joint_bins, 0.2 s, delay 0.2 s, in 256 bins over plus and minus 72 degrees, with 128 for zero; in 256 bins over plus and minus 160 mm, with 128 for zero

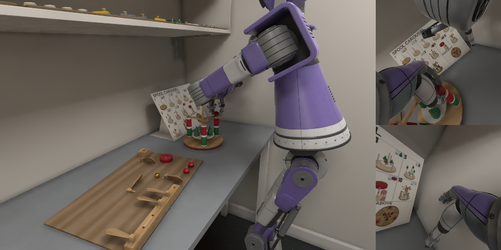R joints -63 132 30 108 25 -79 140, 490 -400 172, 27 -32 -91, 59 -69 42, 96, tips 15 -12 123, 21 106 124, 4 106 125, -13 107 122. L joints 71 -1 -89 98 21 -92 87, 384 -168 157, 3 -3 -100, -99 14 -3, 28, tips 15 -25 124, 24 -68 125, 6 -67 125, -10 -40 66. Torso joints 521. Base. Camera -135 899 501, 53 -78 -33, -84 -54 -4

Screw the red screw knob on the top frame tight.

128 128 128 128 128 128 128 255 128 128 128 128 128 128 128 128 128 128 128 128 133 138 126 132 138 153 100 64 128 130 129 128 128 129 128 128 128 128 128 128 128 128 128 128
